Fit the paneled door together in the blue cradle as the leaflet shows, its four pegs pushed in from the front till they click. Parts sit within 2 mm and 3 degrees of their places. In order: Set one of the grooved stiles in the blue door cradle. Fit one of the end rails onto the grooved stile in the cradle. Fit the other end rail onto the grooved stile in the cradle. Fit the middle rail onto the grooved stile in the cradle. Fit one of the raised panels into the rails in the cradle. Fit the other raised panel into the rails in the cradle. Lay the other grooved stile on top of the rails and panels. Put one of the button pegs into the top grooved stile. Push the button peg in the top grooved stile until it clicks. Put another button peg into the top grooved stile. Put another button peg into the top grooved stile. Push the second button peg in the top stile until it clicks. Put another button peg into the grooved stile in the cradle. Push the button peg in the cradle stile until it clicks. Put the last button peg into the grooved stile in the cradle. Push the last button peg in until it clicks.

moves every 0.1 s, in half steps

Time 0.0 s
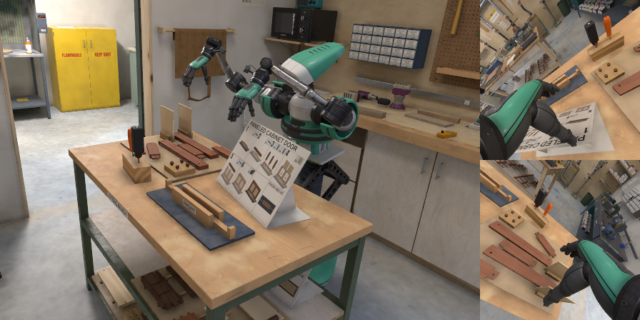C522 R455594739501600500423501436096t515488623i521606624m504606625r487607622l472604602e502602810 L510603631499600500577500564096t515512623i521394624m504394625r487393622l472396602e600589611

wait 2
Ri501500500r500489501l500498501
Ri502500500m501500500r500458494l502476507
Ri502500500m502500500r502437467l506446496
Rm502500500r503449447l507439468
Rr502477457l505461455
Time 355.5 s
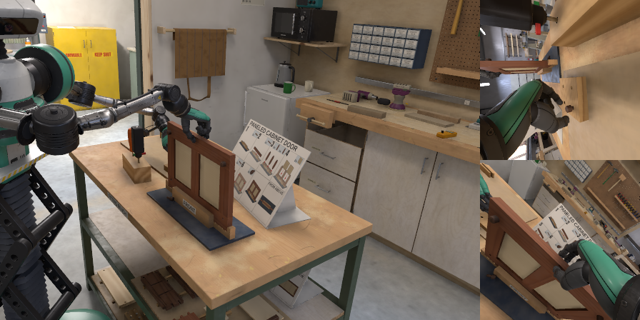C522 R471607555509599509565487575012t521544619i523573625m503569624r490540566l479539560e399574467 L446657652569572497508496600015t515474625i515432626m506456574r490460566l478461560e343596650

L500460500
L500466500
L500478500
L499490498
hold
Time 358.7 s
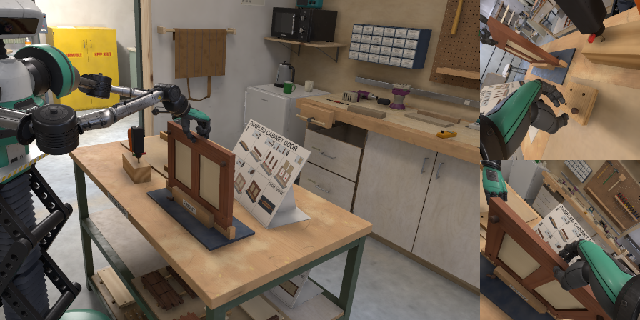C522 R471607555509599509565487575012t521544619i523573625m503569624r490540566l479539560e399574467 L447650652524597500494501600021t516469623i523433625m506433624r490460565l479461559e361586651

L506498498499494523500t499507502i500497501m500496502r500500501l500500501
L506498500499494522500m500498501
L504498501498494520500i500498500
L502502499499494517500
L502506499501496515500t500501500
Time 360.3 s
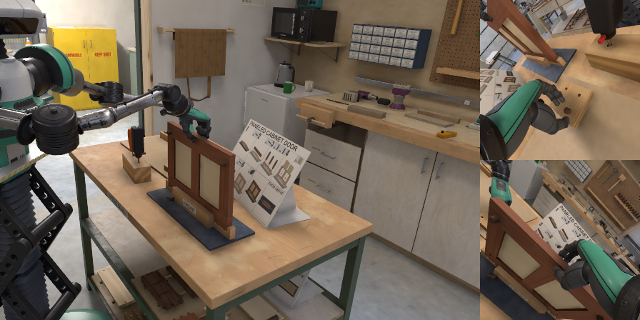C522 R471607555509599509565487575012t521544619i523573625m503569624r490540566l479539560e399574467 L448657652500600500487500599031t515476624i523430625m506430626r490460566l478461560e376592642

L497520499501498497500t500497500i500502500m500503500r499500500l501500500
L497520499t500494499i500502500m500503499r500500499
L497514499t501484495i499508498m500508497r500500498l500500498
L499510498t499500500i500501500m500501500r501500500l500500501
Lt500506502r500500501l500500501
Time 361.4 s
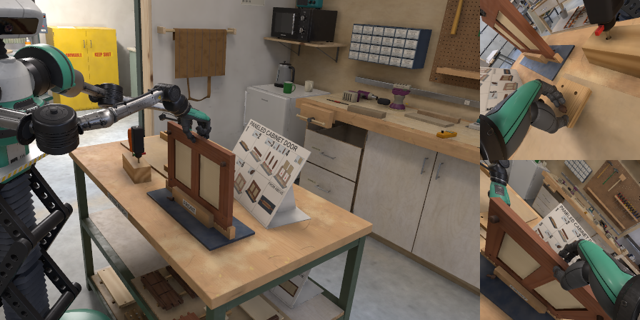C522 R471607555509599509565487575012t521544619i523573625m503569624r490540566l479539560e399574467 L447662651501600500487500599022t515472624i523434625m506434625r490460566l479461560e376594641

Li500504500m500505500
Lt500495500i500504500m500505500
Lt500496500i500504500m500505500
Lt500496500i500504500m500505500
Lt500500499i500505500m500500499
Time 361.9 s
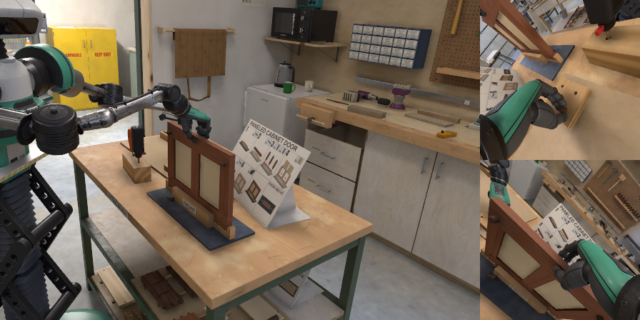C522 R471607555509599509565487575012t521544619i523573625m503569624r490540566l479539560e399574467 L447662651501600500486500599010t515466625i524440625m506441626r490460566l479461560e376594641

Lt500495499i500501500m500502499
Lt501490497i499501499m500503498r500500498l500500498
Lt501489497i499502499m500504499r500500497l501500497
Lt501492498
Lr500500497l501499497
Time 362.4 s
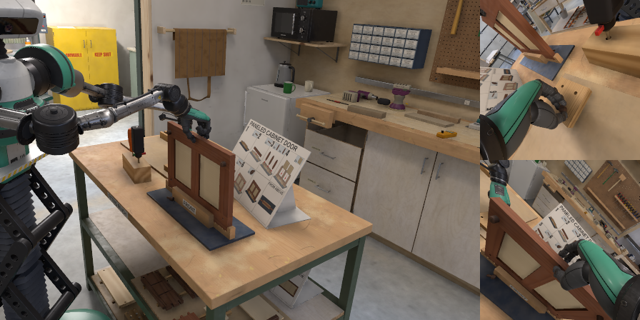C522 R471607555509599509565487575012t521544619i523573625m503569624r490540566l479539560e399574467 L447662651501600500487500599009t515464624i523440626m507441625r490460564l479461558e376594641

Lr500500497
Ll500500498
Li500504498r500500497l500500498
L498496501t501492497m499505498l500500498
L498490501r500499497l500499498
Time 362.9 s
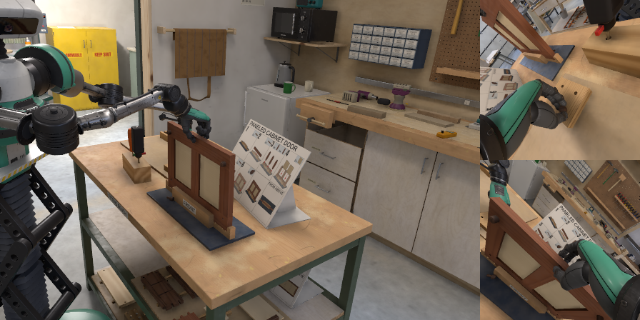C522 R471607555509599509565487575012t521544619i523573625m503569624r490540566l479539560e399574467 L447662651501600500487500599008t515465625i524441625m506442625r490460559l479460554e375594641

L500480500i499503499l500499498
L499472498t501492498i499504499l500499498
L499468498m500503499r500499499
L498464501i499505499l500499499
L498472501
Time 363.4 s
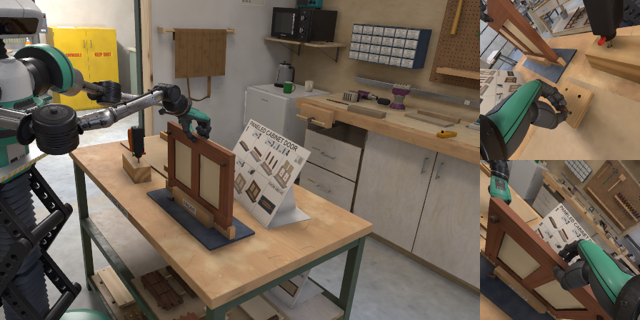C522 R471607555509599509565487575012t521544619i523573625m503569624r490540566l479539560e399574467 L447655651501600500487500599007t515464624i524440625m506443625r490459557l478459551e373592644

L500486500r499499499
Lt500491497i498506498
Lm500504498r500499499
hold
L497496499502502499500
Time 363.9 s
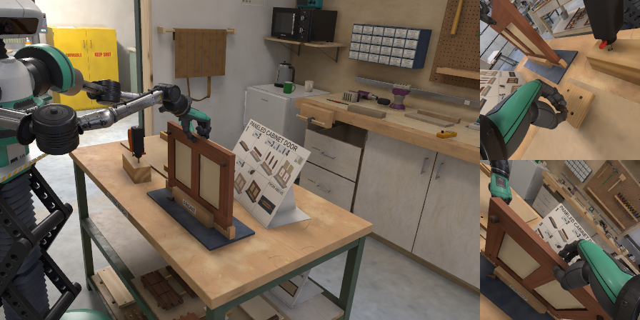C522 R471607555509599509565487575012t521544619i523573625m503569624r490540566l479539560e399574467 L447653651501600500487500599007t515464624i523440625m506443625r490457556l478458551e373591644

L499490498506504500500
L499484496513508500500
L499482492518512498500
L499476492525516498500
L500466494528518497500
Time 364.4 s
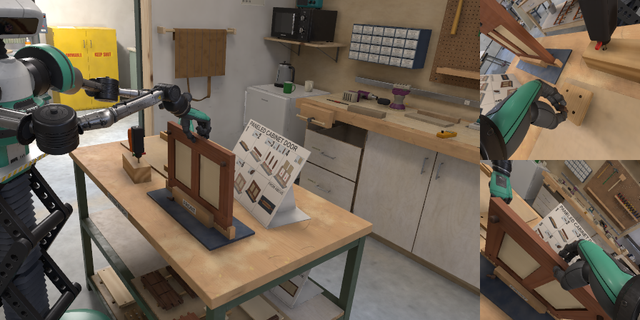C522 R471607555509599509565487575012t521544619i523573625m503569624r490540566l479539560e399574467 L447649651503599514495486599007t515464624i523440625m506443625r490457556l478458551e370588647

L501450496528520497500e487464519
L498434494527522497500
L490424489525522500500
L480428477527520504500
L466448461527520506500
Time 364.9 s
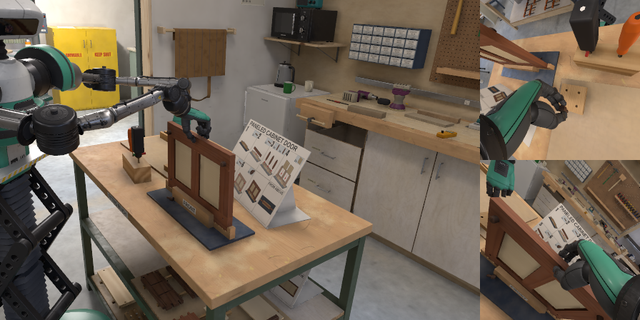C522 R471607555509599509565487575012t521544619i523573625m503569624r490540566l479539560e399574467 L446634649508593536512464592007t515464624i523440625m506443625r490457556l478458551e366578652

L454474446526520508500
L448502433525520506500
L447524425524520502500
L448540421522520497500
L453548417520518489500
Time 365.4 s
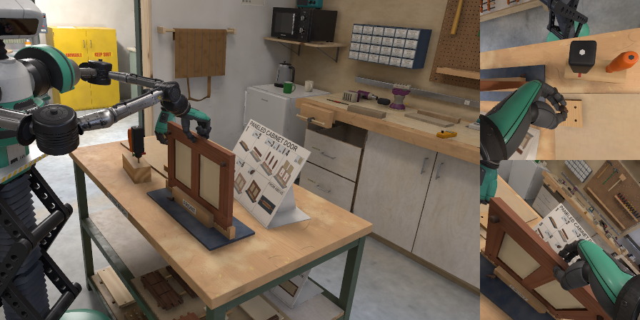C522 R471607555509599509565487575012t521544619i523573625m503569624r490540566l479539560e399574467 L433634631515581557531441575007t515464624i523440625m506443625r490457556l478458551e361573654

L459552417515516482500
L468550418511516475500
L475548426509514470500
L481544432508512468500
L490538438506510466500
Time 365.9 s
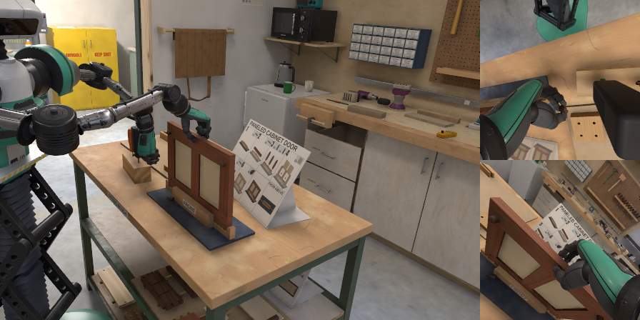C522 R471607555509599509565487575012t521544619i523573625m503569624r490540566l479539560e399574467 L426645613538568563525427564007t515464624i523440625m506443625r490457556l478458551e360577654

L496532444505510465500
L499528452504508463500
L502526455502506461500
L502522457502506461500
L505520458502506463500
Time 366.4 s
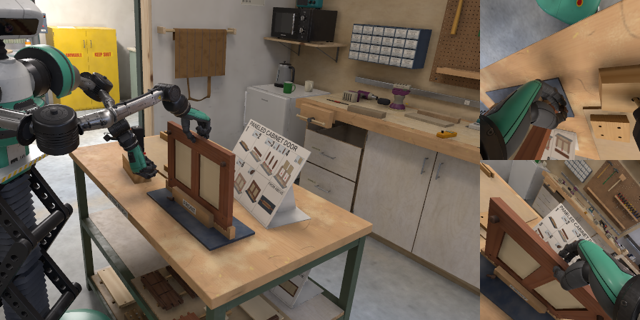C522 R471607555509599509565487575012t521544619i523573625m503569624r490540566l479539560e399574467 L427653598564546562501419559007t515464624i523440625m506443625r490457556l478458551e359589651

L508520461502504463500
L511518463502504461500
L509516463502504461500
L509516465502502461500
L512516468502502463500
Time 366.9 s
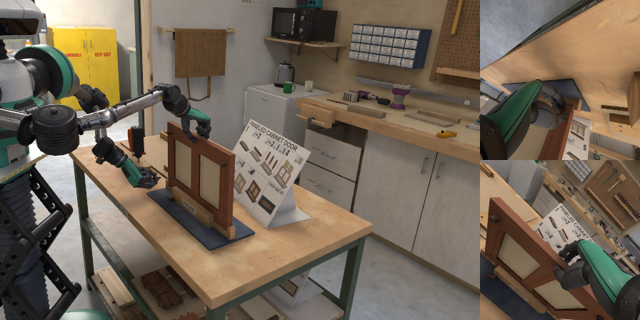C522 R471607555509599509565487575012t521544619i523573625m503569624r490540566l479539560e399574467 L430657588577521561475423558007t515464624i523440625m506443625r490457556l478458551e356603644

L516514471503502465500
L518512479502502470500
L522508490501500477500
L523504501499500485500t501492498i499507498m500503499
L522502509
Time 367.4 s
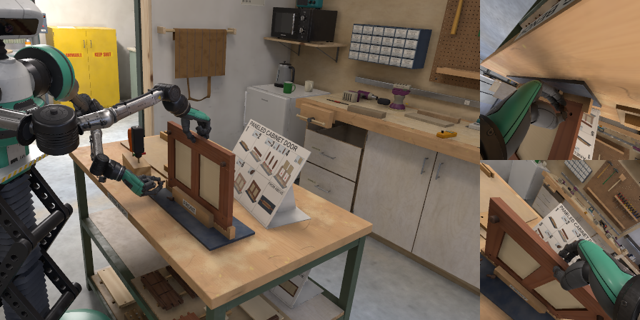C522 R471607555509599509565487575012t521544619i523573625m503569624r490540566l479539560e399574467 L435660583580501561457430558007t515464624i523440625m506443625r490457556l478458551e355612638

L516500509501502497500
hold
hold
hold
L501498502499500503500
L504496505497502505500
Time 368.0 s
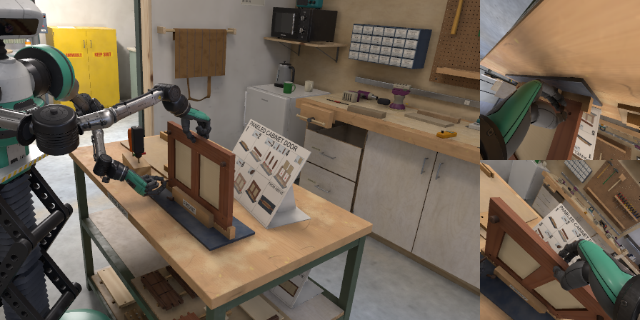C522 R471607555509599509565487575012t521544619i523573625m503569624r490540566l479539560e399574467 L437660585580501560458430558007t514464624i524441625m506443625r490457556l478458551e356611639

L507494508496502506500
L507494508496502506500
L507494508495502504500
L506496506
L506500504
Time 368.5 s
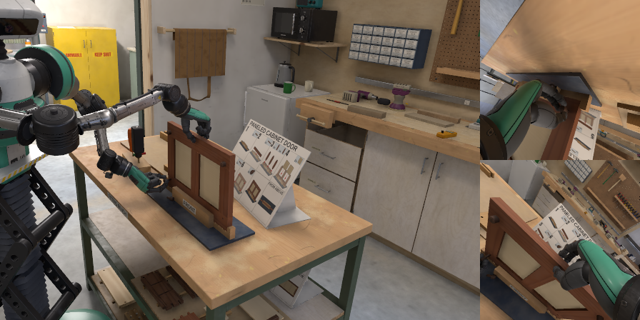C522 R471607555509599509565487575012t521544619i523573625m503569624r490540566l479539560e399574467 L439659587581506558461431561007t514464624i524441625m506443625r490457556l478458551e356607641

L506500504
L504500505
L504500505
L503498503
L503498503
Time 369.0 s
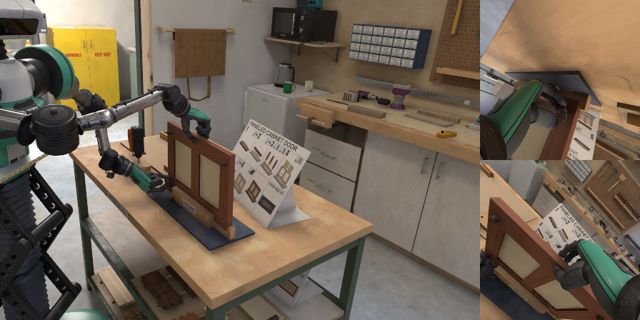C522 R471607554509599509565487575012t521544619i523573625m503569624r490540566l479539560e399575467 L440659588581506558461431561007t514464624i524441625m506443625r490457556l478458551e357607642

hold
hold
hold
Lt502486495i498508497m500505498
Lt502484494i498509496
Lm500506497
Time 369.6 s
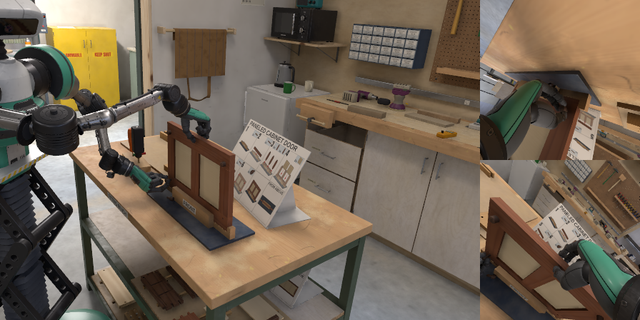C522 R471607554509599509565487575012t521544619i523573625m503569624r490540566l479539560e399575467 L441659588581506558461431561006t514463624i523441625m506443625r490457556l478458551e357607642

Li498510496
hold
hold
hold
L503500503
hold
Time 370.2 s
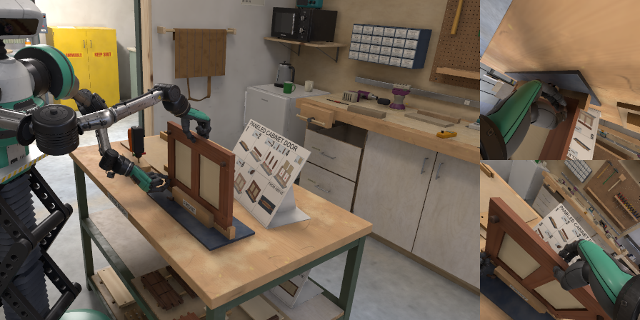C522 R471607554509599509565487575012t521544619i523573625m503569624r490540566l479539560e399575467 L441659588581506558461431561006t514463624i523441625m506443625r490457556l478458551e357607642

L506500504
hold
L503498503
hold
hold
hold
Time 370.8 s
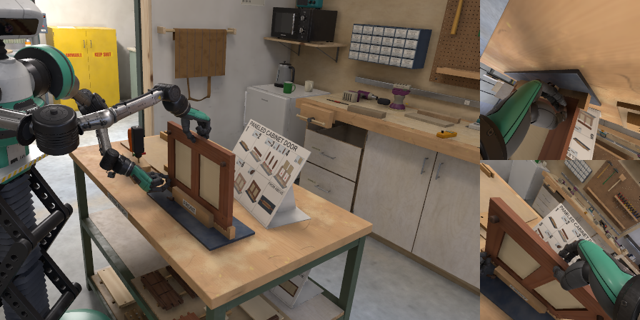C522 R471607554509599509565487575012t521544619i523573625m503569624r490540566l479539560e399575467 L441659588581506558461431561006t514464624i523441625m506443625r490457556l478458551e357606642

L503500501
L503500503
L503500503
L503500503
L503498503
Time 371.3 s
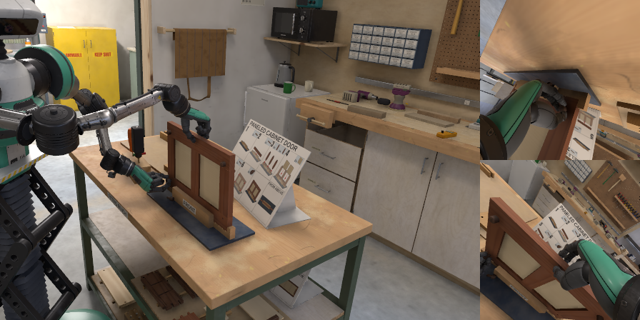C522 R471607554509599509565487575012t521544619i523573625m503569624r490540566l479539560e399575467 L442659588581506558461431561006t514464624i523441625m506443625r490457556l478458551e357606642

hold
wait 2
Lt501492498i499505498m500502499
Lt500501500i500501500m500501500
L503500501i500499500m500499500
Lt500501500i500498500m500498500
